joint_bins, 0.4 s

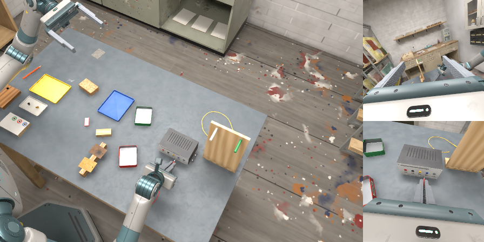R joints 26 25 -18 114 -145 79 3, 693 -182 38, 65 35 -67, 47 -88 0, 4. L joints 60 46 -8 107 -64 70 -27, 579 216 517, 29 -96 -7, -95 -27 -17, 128. Torso joints 706. Base. Camera 347 -664 1323, 33 43 -84, 83 -55 5

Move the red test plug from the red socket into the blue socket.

130 127 127 124 128 127 127 0 128 128 128 128 128 128 128 255 128 128 128 128
